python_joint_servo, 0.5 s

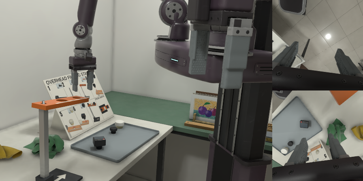R joints 19 36 24 108 2 11 50, 380 -294 1065, 0 1 -100, 94 33 1, 52. L joints 55 6 21 110 1 44 -56, 251 457 1258, 0 -1 -100, 0 100 -1, 94. Torso joints 947. Base. Camera 492 868 1333, -27 -94 -23, -96 27 4
right.servo_j([0.327, 0.627, 0.426, 1.893, 0.043, 0.193, 0.866])
right.gripper.move(0.052)
left.servo_j([0.961, 0.105, 0.359, 1.919, 0.013, 0.764, -0.972])
left.gripper.move(0.094)
torso.move(0.947)
base.move(0.000, 0.000, 0.000)

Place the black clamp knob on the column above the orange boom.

right.servo_j([0.663, 0.840, 0.447, 1.854, -0.099, -0.008, 0.171])
left.servo_j([0.960, 0.104, 0.360, 1.921, 0.011, 0.763, -0.970])
